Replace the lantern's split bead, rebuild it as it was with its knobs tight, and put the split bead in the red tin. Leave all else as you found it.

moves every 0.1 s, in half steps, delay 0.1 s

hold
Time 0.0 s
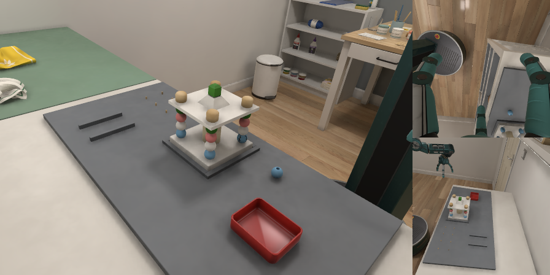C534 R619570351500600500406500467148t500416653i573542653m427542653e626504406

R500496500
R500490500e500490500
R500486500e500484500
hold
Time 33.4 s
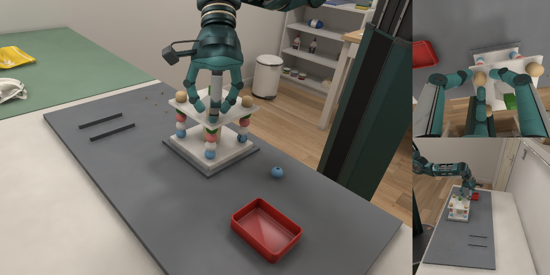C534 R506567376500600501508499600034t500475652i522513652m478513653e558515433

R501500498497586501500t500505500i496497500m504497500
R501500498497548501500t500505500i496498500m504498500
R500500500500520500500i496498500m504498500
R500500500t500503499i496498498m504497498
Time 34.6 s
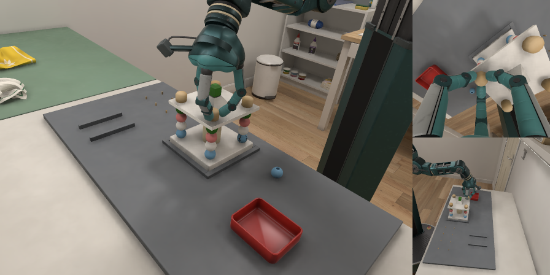C534 R506567375500600500536500593020t500482651i516509651m484509651e563518434

R499500502500382500500
R499500502500382500500
R499500502500382500500
R499500502500382500500
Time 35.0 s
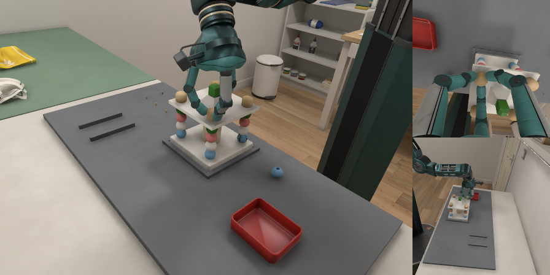C534 R506567375499600500455500589019t500482651i516509651m484509651e554513431

R497500501501384498500t500512494i485491491m514491492
R500498500501406498500t500505498i494496497m506496497
R500498500501434498500t500499500i501500500m499500500
R500500500502478501500t500499500
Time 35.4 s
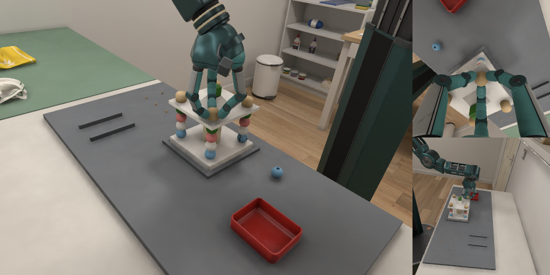C534 R507567375500600499407500536021t500481652i516509651m484509651e543503422

R500500500502520501500
R500500500500548500500t500507498i492495497m508495497
R499500502500560500500t500513495i484491492m516491492
R499500502500552500500t500516493i481489489m519489489
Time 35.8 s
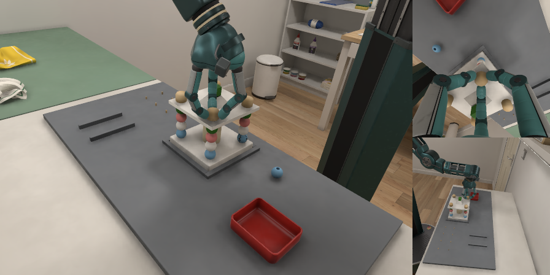C534 R506567375500600500413500550021t500481652i516509652m484509651e543503423

R500500500500534500500
R500500500499510502500
R500500500499490502500
R500500500500472500500
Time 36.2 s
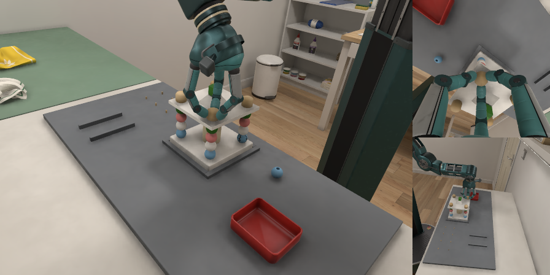C534 R506567376500600500425500566019t500482652i516509651m485509651e546507426

R500498500500458500500
R500494500500464500500
R500488500
R500486500
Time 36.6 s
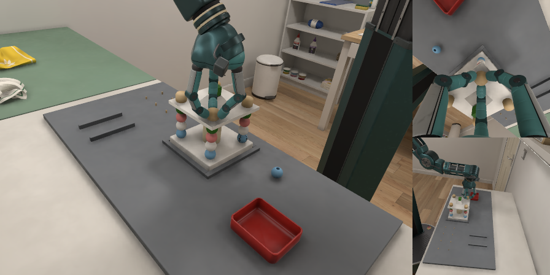C534 R506567376500600500412500547019t500482652i516509651m485509651e544504423

hold
hold
Rm516491491
hold
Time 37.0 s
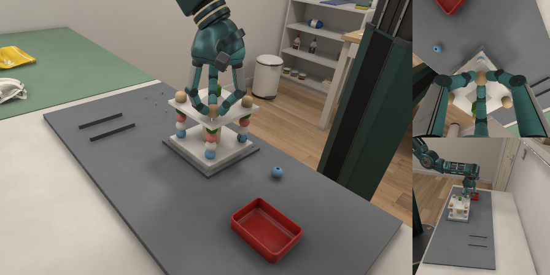C534 R506565376500600500411500546019t500481652i516509651m485508651e544503423

R498496499
R500490500
R498472504500510500500
R498456510500524500500
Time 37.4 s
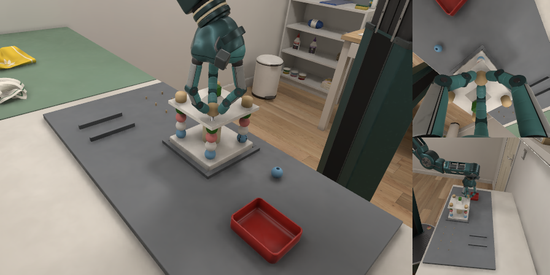C534 R506564375500600500412500547019t500481652i516509651m485509651e544503423

R491450524500534500500
R487458538501536498500
R478474556501536498500
R473490571500536500500
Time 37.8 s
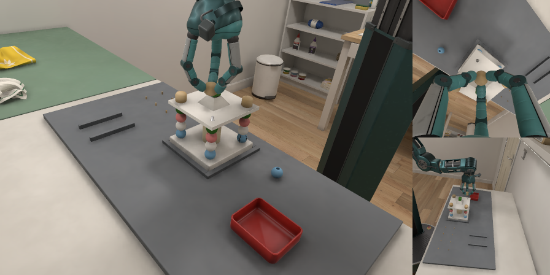C534 R504554381500600500425500566019t500481652i516509651m485509651e545507428

R468508584500530500500
R466522592500524500500
R465532594502524501500
R465538594502526501500t500515492i482488489
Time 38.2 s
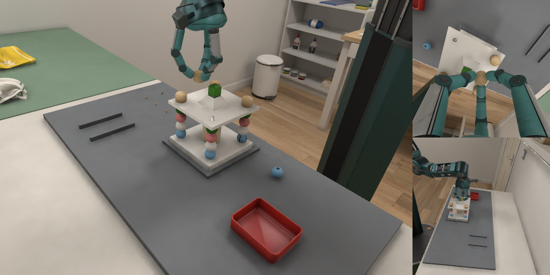C534 R498557399500600500440501580019t500481652i516509651m485509651e546511438

R464544591502528501500i482488489
R465548590500532500500i482488489
R466548588500536500500i482488489
R466548588502536501500i482488489
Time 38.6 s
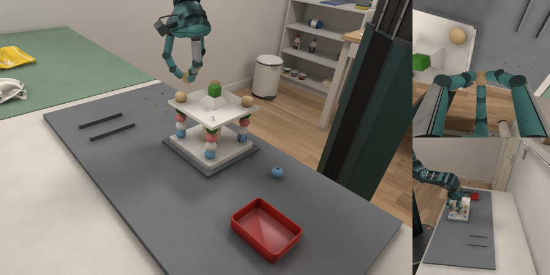C534 R491566418501600500459501591019t500481652i516509651m485509651e547513447

R469548587502536501500i482488489
R469550587502536501500i482488489
R467550586500538500500i482488489
R465548585499538502500i482488489
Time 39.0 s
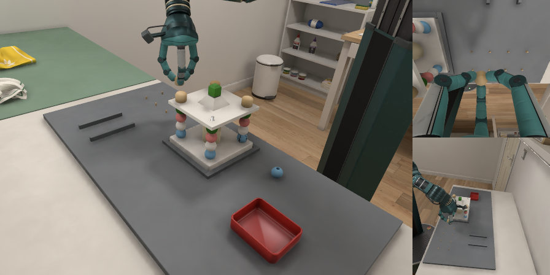C534 R484576436501600500484500599019t500481652i516509651m485509651e547514455

R470546579501534503500i482488489
R475542568502528501500i482488489m515491492
R482532549502522501500i482487489
R487522532502514501500i482487489
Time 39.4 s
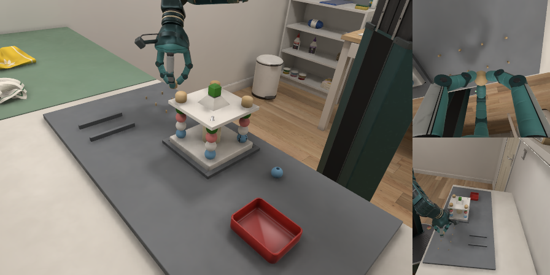C534 R479586452501600500507500600019t500481652i516509651m485509651e543511461

R496514514502508501500i482487489
Ri483487489
Ri483487489
Ri483487489
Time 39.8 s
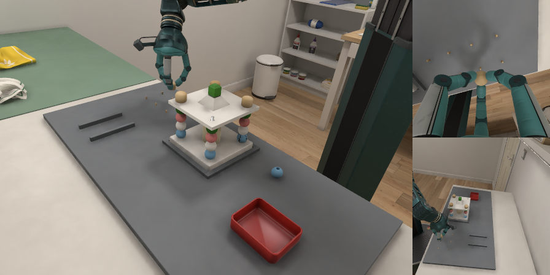C534 R478588455501600500513499599019t500481652i516509651m485509651e542510463

Ri483487489
Ri483487489
R500502500i483487489
R500510500497500501500i483487489
R500518500i483487489
R500528500i483487489
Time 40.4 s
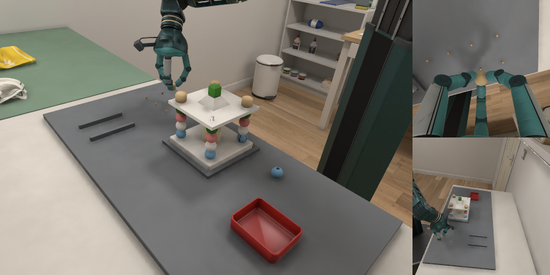C534 R478589454500600500513500599019t500481652i516509651m485509651e542510463

R501534498i483487489
R501532498i483487489
R500524500t500509496i489492494m509494495
R500516500t500502499i498498499m502499499
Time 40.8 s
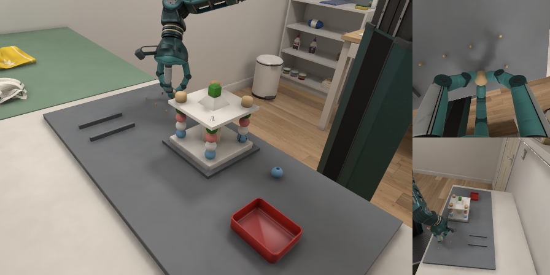C534 R478595454500600499513501599019t500481652i516509651m485509651e538508464

R500510500t500499500i501500500m499500500
Rt500499500i501501500m499501500
Rt500498500i501501500m498501500
Rt500498500i502501500m498501500
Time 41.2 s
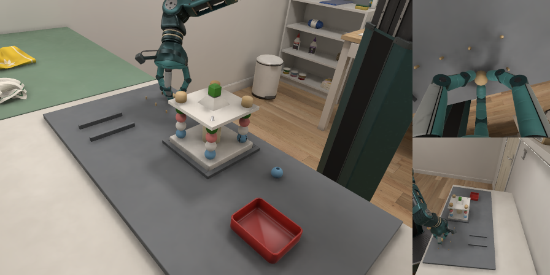C534 R478598454500600499513501599023t500479652i518510652m484509651e536506464

Rt500494500i506503500m494503500
Rm494503501
Rt500496500m495503501
Rt500498500
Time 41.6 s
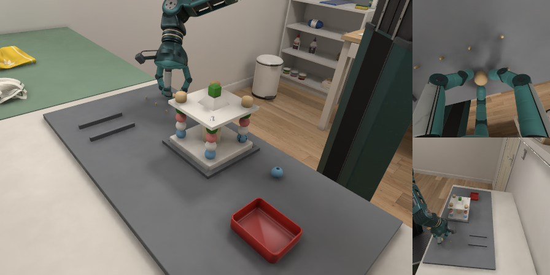C534 R478598454500600499513501599034t500474652i522513652m479512651e536506464

R500494500
R500488500i501501500m499501500
R500480500
R501468498
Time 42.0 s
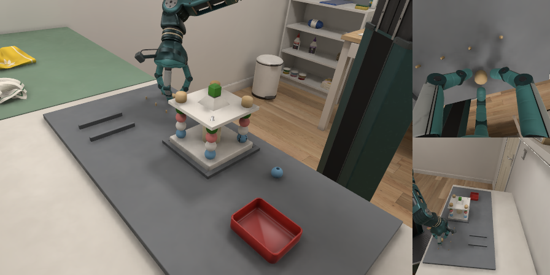C534 R478596454500600499513501599038t500472652i524514652m476514652e537507464

R504444495502504501500
R510424489500510500500
R521408474500514500500
R532404460501516498500
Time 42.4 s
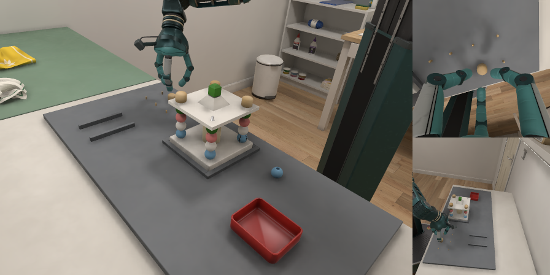C534 R478586453499600500516500599039t500472652i524514652m476514652e545512463

R547416442501516498500
R556430431500516500500
R563446421498516499500
R568458415498516499500
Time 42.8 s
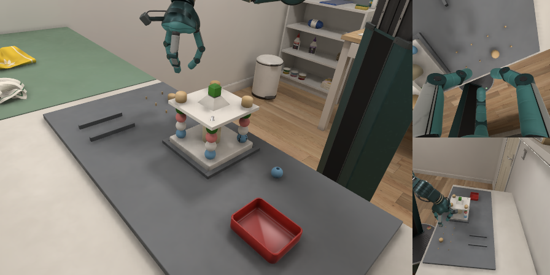C534 R487568442499600500527500596039t500472652i524514652m476514652e557519458

R570470411499516497500
R570478411501516498500
R571484409500516500500
R573488410498516499500
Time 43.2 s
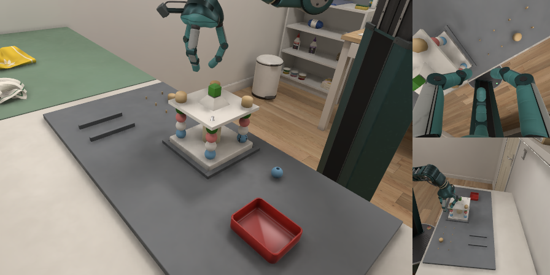C534 R501561424500600501538500593039t500472652i524514652m476514652e569522453

R573492410498516499500
R573498410498516499500
R569508413500514500500
R560518422500514500500
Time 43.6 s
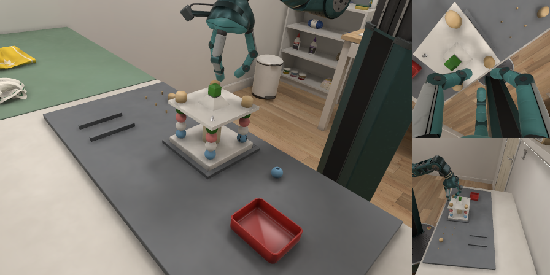C534 R516559406500600500548500588039t500472652i524514652m476514652e578524451

R546530444498512499500
R529536467498508499500t500503500i498499500m502499500
R510532487t500508500i493496500m507496500
R502522496t500504500i498499500m502499500
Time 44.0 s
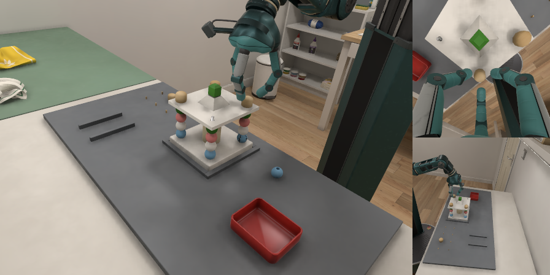C534 R525565393500600501555500584039t500473652i524514652m476514652e582524451

R499514502t500505498i492496497m508496497
R500510500t500502500i498499500m502499500
Rt500503501i498499501m503498501
Ri502501501m497502501
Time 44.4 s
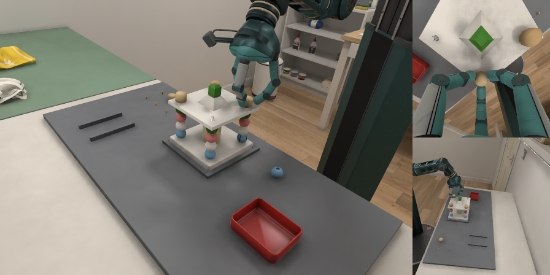C534 R526568393500600500555500583024t500479651i518510651m482510651e583524451

Rt500501500i499499500m502499500
Rt500507496i490494495m510494495
R499500502t500512493i484490491m517490491
R501500503500496500500t500508496i488493494m512493494
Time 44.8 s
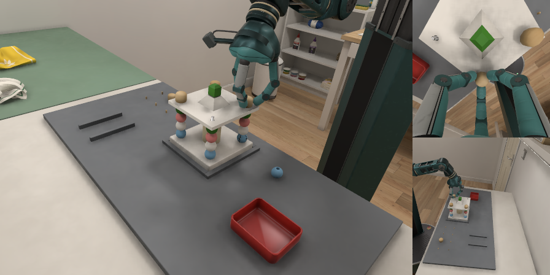C534 R526568393500600500555500583022t500482651i517510651m483510652e583524451

R501500503500482500500t500509496i487493494m513492493
R501500503500444500500
R501500503500406500500i488493494
R499500502500386500500i487492493
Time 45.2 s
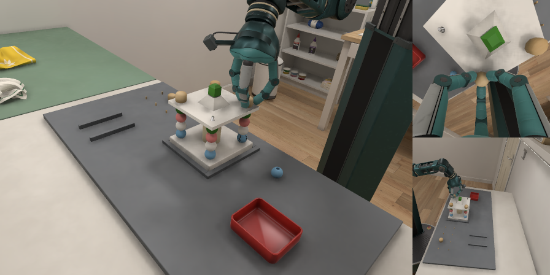C534 R526569393500600500532500595021t500482651i517510651m484509651e582524451

R499500502500382500500t500511495i485491492m515491492
R499498502500382500500t500513494i484490491m517490491
R499498502501388498500t500509496i488493494m512493494
R497498501499410497500t500503499i496498499m503498499
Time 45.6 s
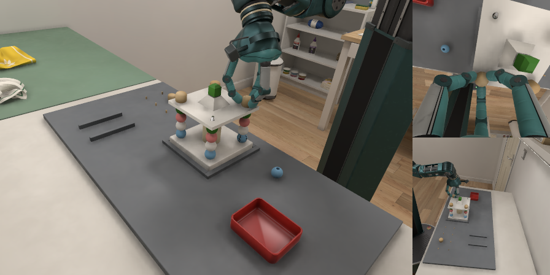C534 R526568393499600500452499588020t500482651i516510651m484509651e573523446

R497498501499444497500t500499500i501500500m499500500
R499500502500490500500t500498500i501501500m499501500
R500500500502534501500t500498500i502501500m499501500
R500500500500576500500t500498500i502501500m498501500
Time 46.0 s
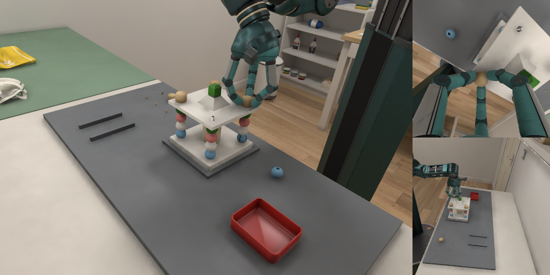C534 R526568393500600500430500571025t500480652i518510652m482510652e567521442

R500500500500602500500t500496500i503502500m497502500
R501500503500614500500t500497500
R502500501500616500500t500503501i498499501m502499501
R503500499499618502500t500504501
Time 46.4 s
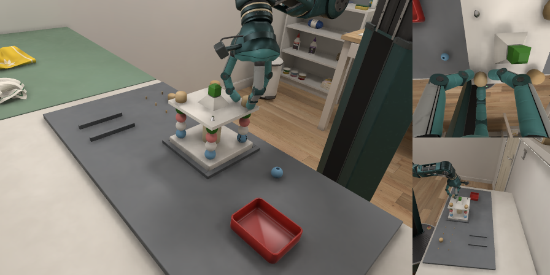C534 R526568393500600501494499600031t500476652i521512652m479512652e576523448

R501500498499608502500t500504500m504498500
R501500498497574501500t500500499i496498500m504497500
R500500500497536501500t500506497i494497497m506496497
R500500500500506500500t500511495i487492493m513492493
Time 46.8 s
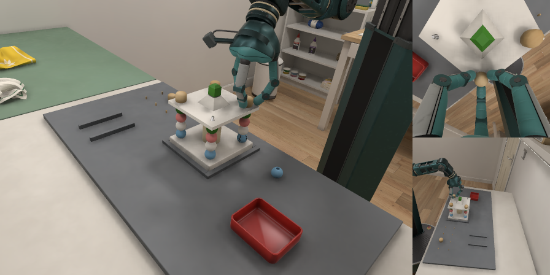C534 R526568393500600500555500583024t500479652i518510653m483510653e583524451

R500500500500480500500t500517493i481489488m520489488
R500500500500440500500
R500498500502404501500
R500498500501386498500
